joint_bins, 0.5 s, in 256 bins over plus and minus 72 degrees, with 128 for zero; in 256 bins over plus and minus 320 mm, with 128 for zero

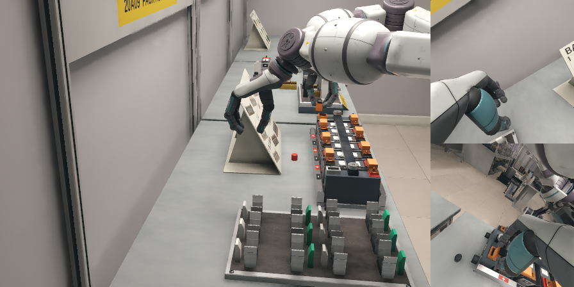R joints 147 54 -125 92 -55 107 35, 633 -403 146, 2 0 -100, -100 5 -2, 18, tips 21 38 152, 33 77 154, 9 77 154. L joints 146 42 -112 97 77 -59 61, 855 162 228, 2 -6 -100, -100 0 -2, 34, tips 21 -30 153, 34 -85 155, 10 -85 155. Torso joints 399. Base. Camera 766 1446 660, 13 -93 -35, -99 -14 0

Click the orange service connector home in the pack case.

128 130 128 133 126 128 128 7 128 128 128 128 128 128 128 128 128 128 128 128 129 128 128 128 73 128 128 128 128 128 128 128 128 128 128 128 128 128
